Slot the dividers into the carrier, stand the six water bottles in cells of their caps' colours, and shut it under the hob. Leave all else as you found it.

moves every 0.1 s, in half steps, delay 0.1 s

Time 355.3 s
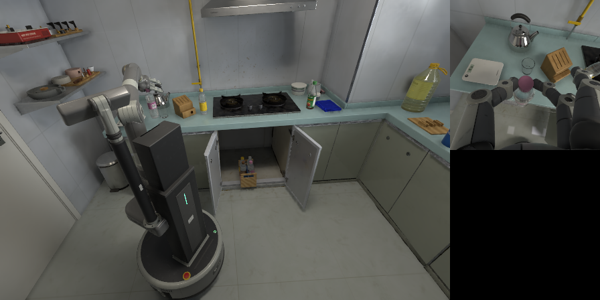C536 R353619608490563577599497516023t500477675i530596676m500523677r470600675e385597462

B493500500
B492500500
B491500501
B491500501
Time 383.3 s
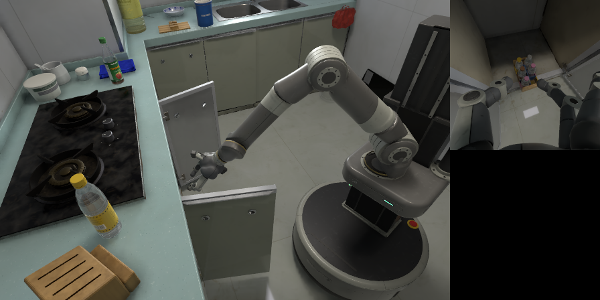C543 R452711435432573507506495600048t500463676i530625657m500534678r470624657e568590423

R524392447500492492500
R524392445501490494500
R522394439499488496500
R524398437500488498500e568462494
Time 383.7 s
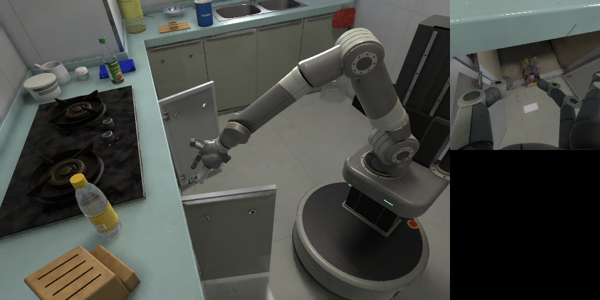C543 R457688422435576502498496600048t500463676i530625657m500534678r470624657e584579418

R525400434500488500500
R524402428500486500500
R525406424500486500500
R526410422499486502500
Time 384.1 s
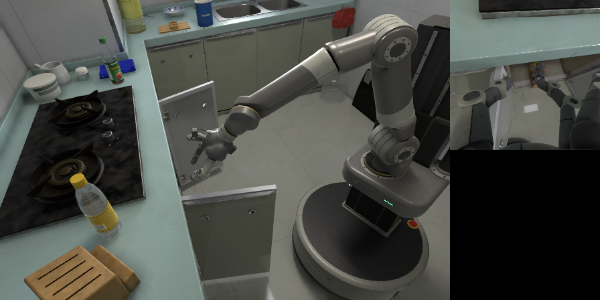C543 R463668409434575497490495599048t500463676i530625657m500534678r470624657e595574417

R526412420499484504500
R527416417499484506500
R529420415498486507500
R529426415496486509500
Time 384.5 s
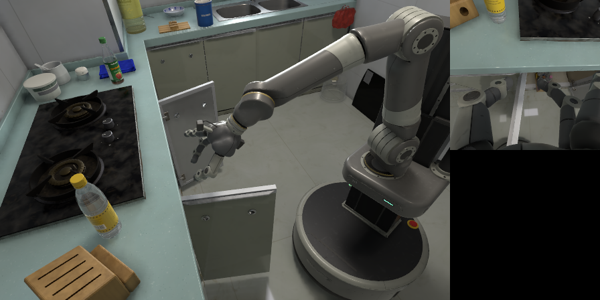C543 R470647388432572488478495597048t500463676i530625657m500534678r470624657e610569416

R527434417496486509500
R524450430496490509500
R518464448498494507500
R511480469499494504500
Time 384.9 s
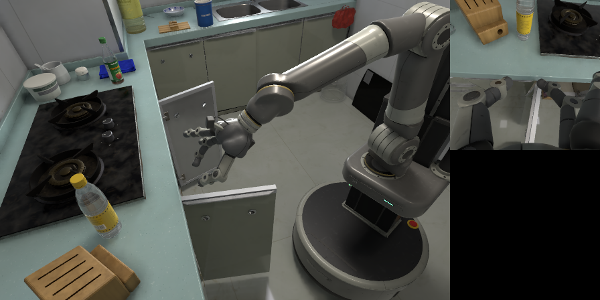C543 R475635373428567481471496596048t500463676i530625657m500534678r470624657e617568416

R505492486
hold
hold
hold
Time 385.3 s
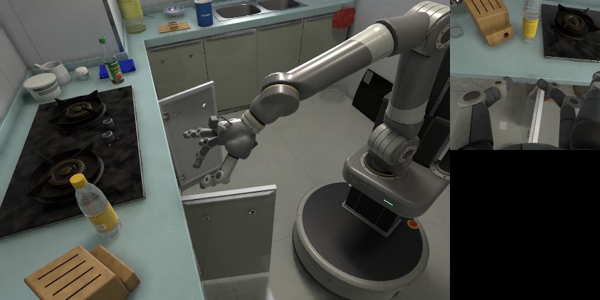C543 R476634371428566480469496595048t500463676i530625657m500534678r470624657e617568417

hold
R498502500
hold
hold
hold
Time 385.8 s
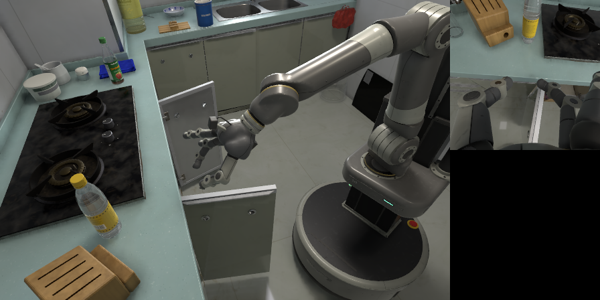C543 R476634371428566480469496595048t500463676i530625657m500534678r470624657e617568416

B500500499
B502500493
B506500481
R499502502 B510500467
B514499456
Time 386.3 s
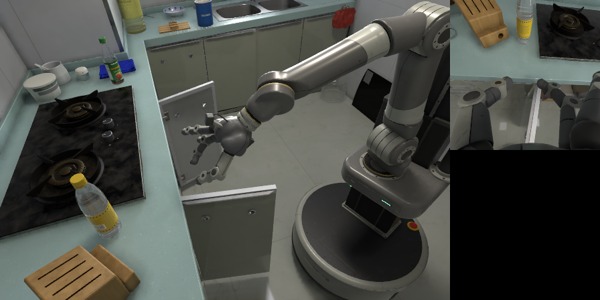C543 R471634379427566484474496597048t500463676i530625657m500534678r470624657e614568416

R499500502 B517499446
B519499439
B521499433
R500500502 B522498428
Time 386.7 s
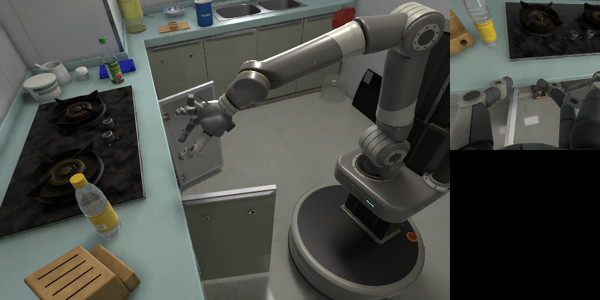C543 R457634408425566498493496600048t500463676i530625657m500534678r470624657e605568417

R499500502500502500500 B522498427
B522498430
B521499434
B519499440
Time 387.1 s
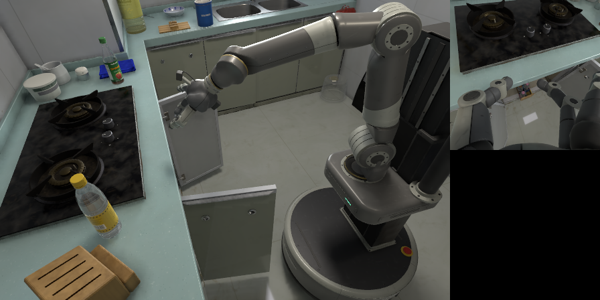C543 R449634440426566513513496599048t500463676i530625657m500534678r470624657e597568420

B516499447
R501500498 B513499456
B510499469
B506500482
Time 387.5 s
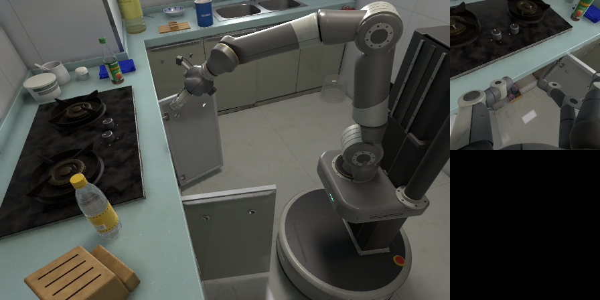C543 R447634466429566524528496596048t500463676i530625657m500534678r470624657e590568423

R500498498
R499498496
R500500498500498500500
hold
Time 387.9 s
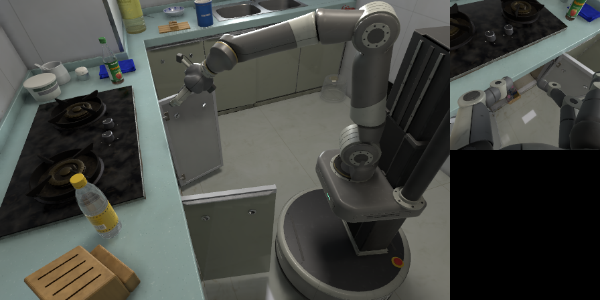C543 R447634468429566525530496595048t500463676i530625657m500534678r470624657e588568424

hold
hold
R493492481500496500500
R487484456500492500500
R481476430500488500500
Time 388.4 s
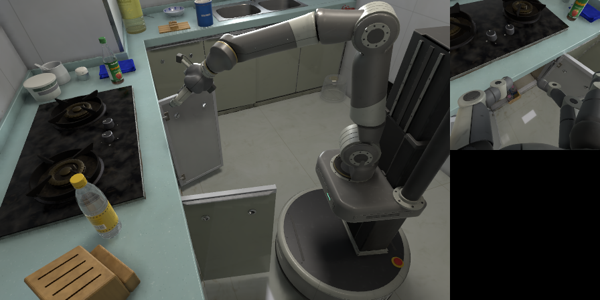C543 R446633465429566523527496596048t500463676i530625657m500534678r470624657e589568423

R475468415500484502500
R472464402500482502500
R473464395500482500500
R473462395500482500500
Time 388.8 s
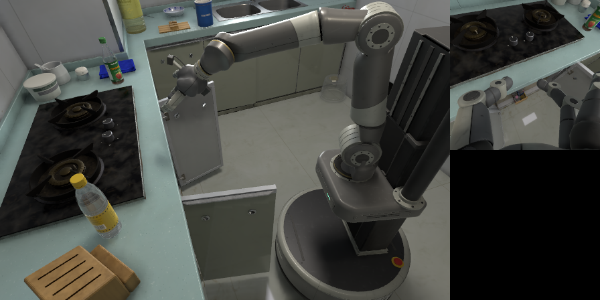C543 R440626445426566515516496599048t500463676i530625657m500534678r470624657e588568422

R473462395498480500500
R473462395499480502500
R473462397499482502500
R475462395500480500500
